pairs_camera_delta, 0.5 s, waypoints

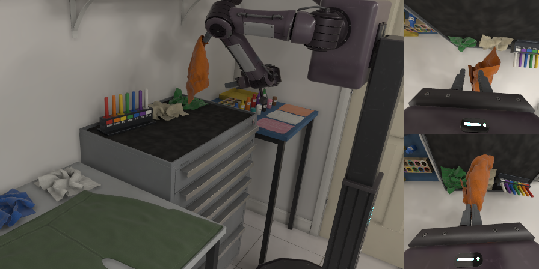R 18 -399 1542, -48 66 58, -47 36 -81, 2. L 121 -208 1544, -68 5 73, -71 24 -67, 30. Base. Camera 1545, 7 -92 -39

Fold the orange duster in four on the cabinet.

R: position x=+0 y=+0 z=+0 rotation rx=-0.1 ry=+0.0 rz=+0.0 grip=-1 | L: position x=+0 y=+0 z=+0 | base forward=+0 left=+0 turn_left=+0.0
